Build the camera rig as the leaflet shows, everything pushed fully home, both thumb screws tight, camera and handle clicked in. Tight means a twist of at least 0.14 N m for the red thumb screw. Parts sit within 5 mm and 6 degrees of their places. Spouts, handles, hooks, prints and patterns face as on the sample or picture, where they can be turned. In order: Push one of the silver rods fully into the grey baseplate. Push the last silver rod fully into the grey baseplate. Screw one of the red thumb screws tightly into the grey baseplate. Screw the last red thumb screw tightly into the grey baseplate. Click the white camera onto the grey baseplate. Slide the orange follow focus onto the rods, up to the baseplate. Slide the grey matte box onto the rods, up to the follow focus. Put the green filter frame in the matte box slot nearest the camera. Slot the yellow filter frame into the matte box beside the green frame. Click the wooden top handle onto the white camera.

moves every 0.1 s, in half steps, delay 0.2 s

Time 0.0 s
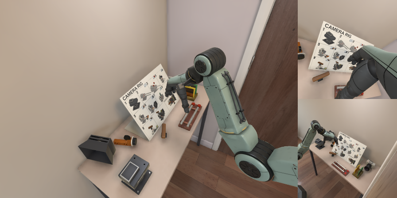C539 R522607376500600500453500588115t519487648i527625649m505626650r484626645e575616308

hold
R501502502t500503501i500496501m500496500r500496500
R504506505t500507501i500493501m500493500r500493500
R508512510500498500500t500510501i500491500m500490500r500490500
R509516514500496500500t500511500i500491500m500490500r500490500
R510522516500494500500t500510500i500490500m500489500r500490500
R511526519500494500500t500510500i500490500m500489500r500490500
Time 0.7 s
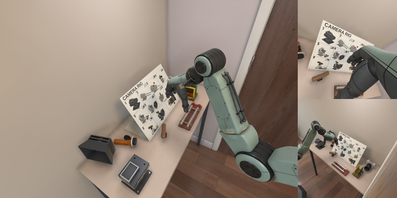C539 R523609377500600500452500588104t520494649i527617650m505619650r484619645e576616308

R515532524500492500500t500510500i500489500m500489500r500489500
R516536528501490502500t500511500i500490500m500489500r500489500
R517538530500490500500t500511500i500489500m500489500r500489500
R519540531500490500500t500510500i500489500m500489500r500489500
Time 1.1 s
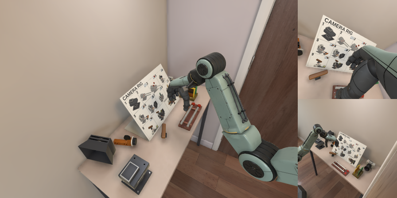C539 R526615382500600500448500585078t520507649i527604650m505605650r484605645e580618309

R519540531501488502500t500509500i500489500m500489500r500489500
R518540532501488502500t500509500i500489500m500489500r500489500
R518538532500488500500t500509500i500489500m500490500r500489500
R519540531500488500500t500510500i500489500m500490500r500489500
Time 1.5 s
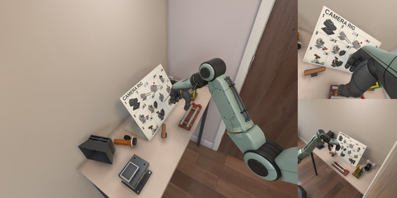C539 R530624389500600500440500580051t520520649i527590650m505590650r484591645e585620310

R520538533503488501500t500510500i500494500m500495500r500495500
R519538531503486501500t500504500i500496500m500495500r500496500
R521538531500486500500t500504500r500498500
R522538533500486500500t500503499i500497499m500499499
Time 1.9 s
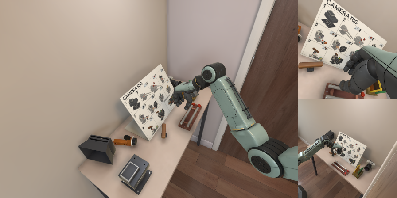C539 R534632396500600500433500574027t520532649i527577650m505578650r484578646e590620312

R520536533500486500500t501513497i500493498m500497499
R523536534500486500500t500501500i500499500m499500500
R522536533503486501500t500505499i500498500m500498500
R522538533503486501500t499496501i500504501m500501500
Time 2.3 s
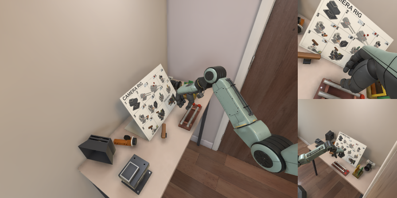C539 R538641404500600499425501566017t520538648i527573649m505576649r484576645e594619315

R522536533500486500500
R522534533500486500500
R518532528501486502500
R517528524503488501500
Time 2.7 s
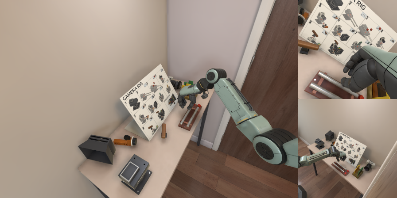C539 R543649411500600499418501557017t520539648i527575650m505575649r484576645e597616320

R514526516502488499500
R511522513500490500500
R505520509500492500500
R501518504
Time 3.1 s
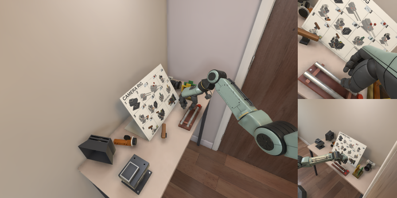C539 R547656416500600500413500549019t519538648i527575650m505576649r484576645e599612325

R500514500
R499514498
R499510498
R500504500
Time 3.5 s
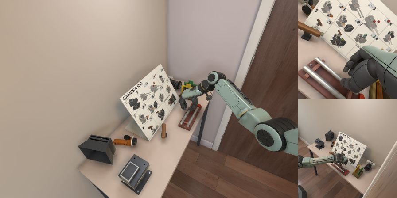C539 R548660418500600500411500545019t519538648i527575650m505576649r484576645e600610326

hold
hold
R500502500
R500512500500498500500
R497524499
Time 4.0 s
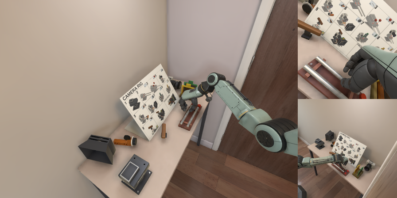C539 R548662418500600500411500545019t519538648i527575650m505576649r484576645e600610326

R498530501
R500532500
R500526500
R500518500
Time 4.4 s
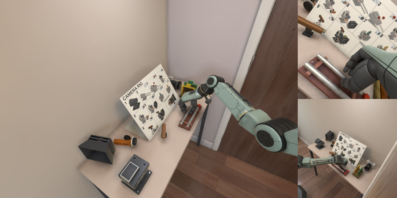C539 R548667418500600500410500544020t519537648i527575650m505576649r484576645e600610326

R499520498t499500500i500496500m500498501r500496500
Ri500495500m500496500r500495500
Ri500494500m500495500r500495500
R499520498t500499500i500494500m500495500r500495500
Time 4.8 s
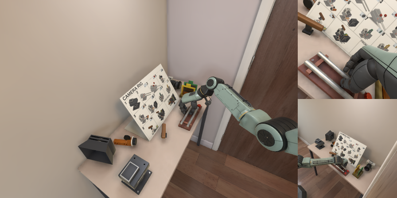C539 R548668418500600500410500544019t520536648i527575650m505575650r484575646e599610327

Ri500494500m500495500r500495500
Ri500498499m500495500r500495500
Rt500504499i500497498m500499499r500495500
Rt500512498i500493497m500498498
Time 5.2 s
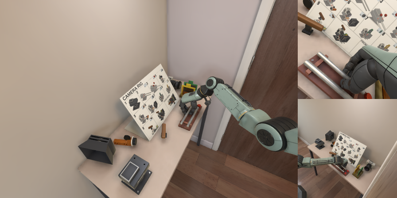C539 R548668418500600500410500544015t520535648i527568651m505570650r484569646e599609327

Rt501519495i499488496m501496497
Rt501521494
Ri499486495m500495498r500499500
Ri500485495
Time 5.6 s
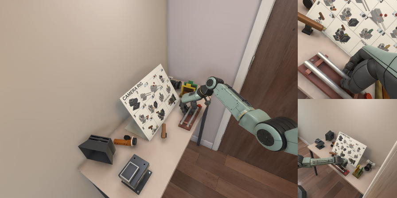C539 R548668418500600500410500544012t520537648i527568650m505568649r484564646e599609327

Rr500499500
Rr500499500
hold
R499510496
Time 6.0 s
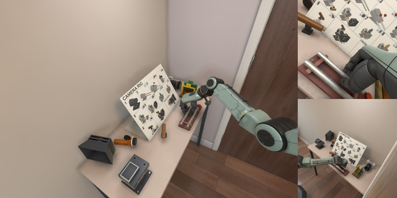C539 R548668418500600500410500544009t520538648i527568651m505565648r484563646e599610326

R499492496
R494476496i499484494r500496498
R486462490
R471456478t501519495m501496499
R453460468
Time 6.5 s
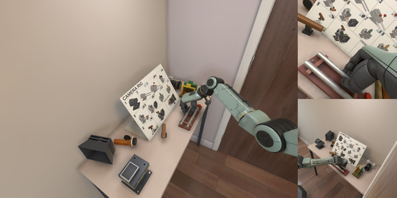C539 R547667418500600500410500544008t520539648i527566650m505565648r484563646e600611326

R437462459
R425462450
R421464445
R420470441
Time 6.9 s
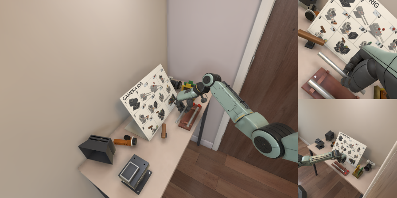C539 R537657411500600500410500544007t520539648i526566650m506565648r483562645e595613322

R419476439
R419480439
R420486435
R421492432
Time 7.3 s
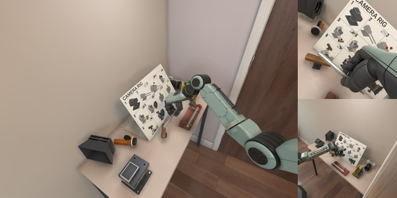C539 R520650398500600500410500544007t520539648i526566650m506565648r483562645e587616315

R423500432
R425510431
R434522432
R446530436
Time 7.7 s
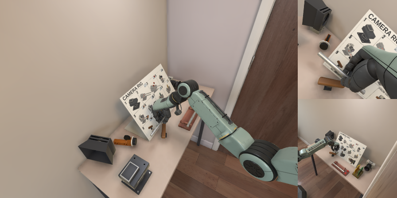C539 R504648385500600500410500544007t520539648i526566650m506565648r483562645e579618308

R462530447
R476524462
R484514472t500519494r501498500
R485506476
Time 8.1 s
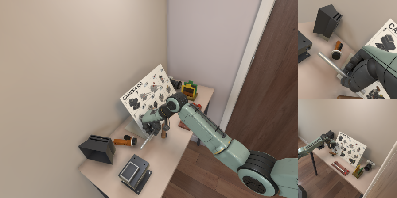C539 R490654369500600500410500544007t520539648i526566650m506565648r483562645e575622300

R489502481
hold
hold
hold
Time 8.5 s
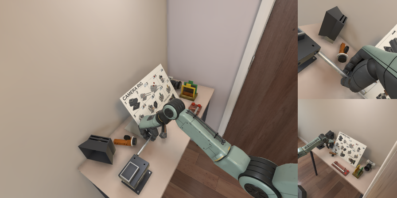C539 R486656363500600500410500544007t520539648i526566650m506565649r484562646e574623296

hold
R500504500
R503508501500498500500
hold
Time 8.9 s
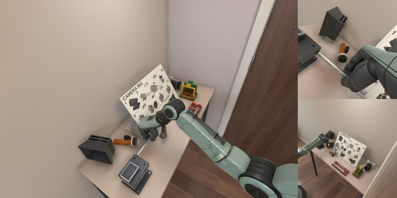C539 R486656363500600500410500544007t520539648i526566650m506565649r484562646e574623296

R502502499
hold
R500500500
hold
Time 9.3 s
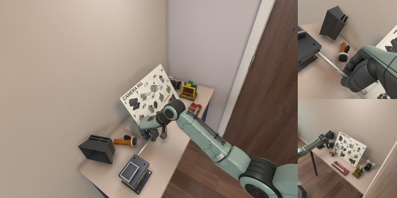C539 R487658364500600500410500543007t520539648i526566650m506565649r484562646e575623296

R499498496499500503500
R497498491
R493500487
R492500488
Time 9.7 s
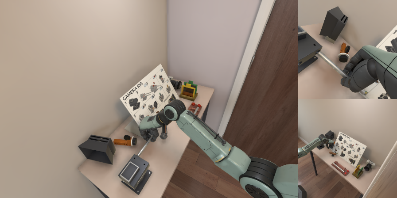C539 R486658363499600499410499543007t520539648i526566650m506565649r484562646e575624296

R492500488
R492498488
hold
hold
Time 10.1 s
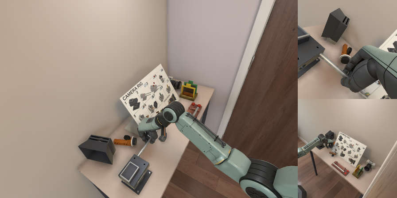C539 R485658361499600500410499543007t520539648i526566650m506565649r484562646e574624295

R499500498i500487495m500495498r500497499
hold
R499500496t501523492i500485494m500494497
R490500484t503534486i499479491m500492496r501496498
R481500471t503535485i499478490m500491495
R472500457t503536484i500476490m501490495r501494498
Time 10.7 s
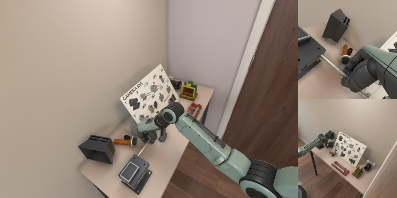C539 R484658360499600499410499543007t520539648i527566650m505565649r483562646e574624294

R468500450i503476490r501495498
R470500456t504536485
R475498464
R482498472
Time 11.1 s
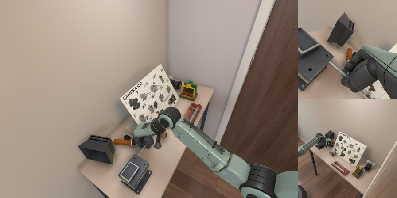C539 R479658352499600500410499543006t520540648i529566651m505564648r484562646e572625291

R486498477
R487498481
R486498479
R486498479
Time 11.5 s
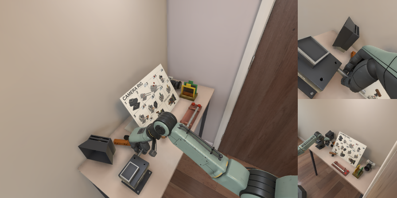C539 R475658346499600500410499544006t519540648i527566651m506564648r484562646e571626288

R486498479t506536484m500491496r501494497
hold
hold
R495496493t505527490i499483493m501494497r500496498
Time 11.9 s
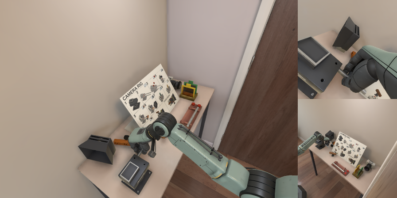C539 R475658346499600500410499544006t517540648i527565651m505564648r484562646e571626288

R503492503500500500500t502508498i500496499m500499500r500499500
R505492507t500498501i500502501m500502501r500501501
R503490508t500498500i501502500m500502500r500502500
R505474509t499498500m500502500
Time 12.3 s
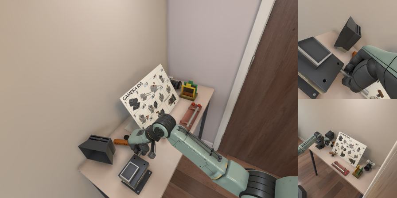C539 R475659345500600499410500543003t517541647i526564650m505563648r484561646e571626287

R510456511i500501499m500502499r500502500
R516454516500502500500t500499499i500501499m500503499r500503500
R526464520t501496500i500507500m500508500r500508500
R544474535t502497500i500508500m500508501r500510499
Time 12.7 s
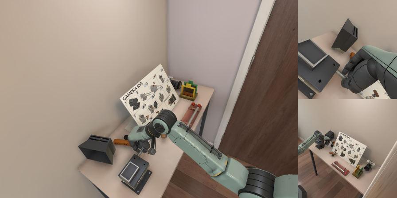C539 R476653347499600500410500543010t517537648i527567650m505566649r484563646e570624289

R565480551t502500501r500510500
R579490561t501502501r500506500
R584496564m500501501
R585500566
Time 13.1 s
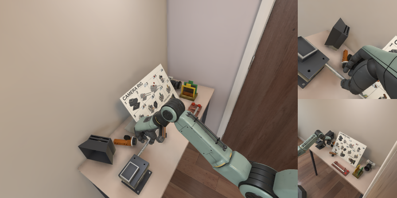C539 R485647355499600500410500544021t518534648i527574650m505574649r484574645e573624293

R585504566
R585504566
R585504566
R585506566t501501500
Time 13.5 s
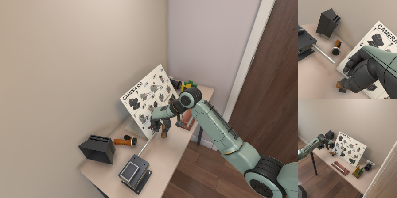C539 R504647370499600499410500544020t519536649i527575650m505575650r484576646e582626300

R585508566502500499500
R585508566
R585510566
R585512566
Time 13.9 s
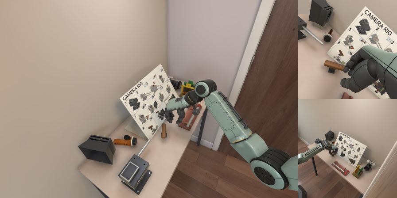C539 R523648384499600500410499544019t519537649i527575650m505575650r484576646e591625306

R584512564
R581514561
R573514557
R556516544
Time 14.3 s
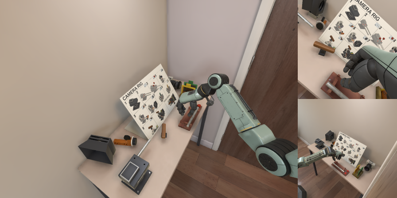C539 R543651399499600500410499544019t520537649i527575650m505575650r484576646e599622314

R538518529
R517524513501500497500
R503526503
R500516500
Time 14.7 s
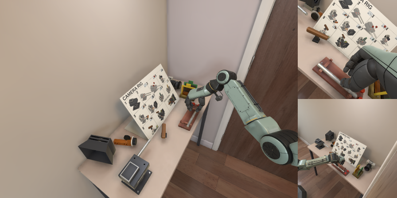C539 R555654409499600500410499544019t520537649i527575650m505575650r484576646e604618319

hold
hold
hold
R499514498
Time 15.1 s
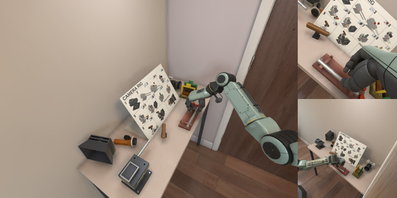C539 R556658410500600500410500544019t520537649i527575650m505575650r484576646e604618319

R497528499
R500534500
R500530500
R500526500
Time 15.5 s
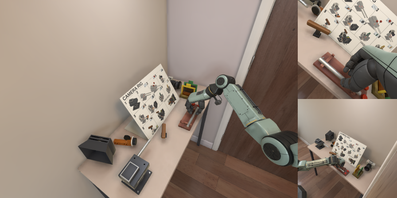C539 R556662410500600500410500544019t520537649i527575650m505575650r484576646e604619319

R500520500
R500510500
R500502500
hold
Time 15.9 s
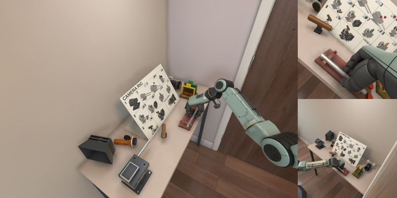C539 R556667410500600500410500544019t520537649i527575650m505575650r484576646e605620318

Rt500504500i500496500m500496500r500496500
Rt500506500i500495500m500495500r500495500
Ri501495500m500495500r500495500
Rt500501500i500499500m500495500r500495500
Rm500495500r500495500
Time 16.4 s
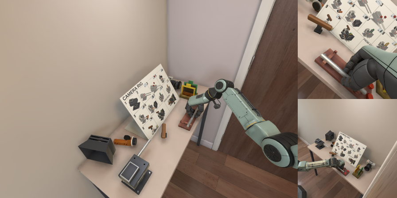C539 R556667410500600500410500544012t520541649i527572650m505571650r484572646e605620318

Rt500505498i500496499m500499499r500494500
Rt501514496i500492498m501498498
Rt502521493i500488496m501496497
Rt502522492i499487495m501495497r500496498
